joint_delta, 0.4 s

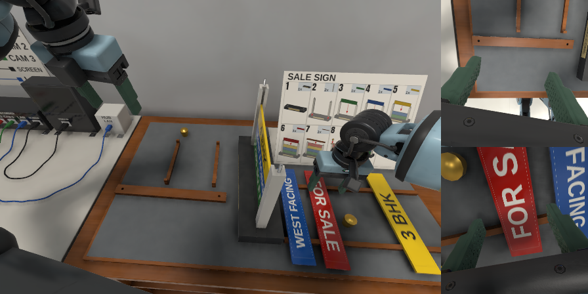R joints 113 32 -102 85 -91 76 44, 561 -182 81, 0 0 -100, -17 99 0, 72. L joints 126 61 -72 117 -83 105 -123, 449 297 342, 20 0 -98, -1 -100 0, 76. Torso joints 413. Base. Head 15 46. Camera 188 21 560, 67 18 -72, 26 -97 0

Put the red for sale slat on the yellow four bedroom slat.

R470488490480476475506500 B500500500
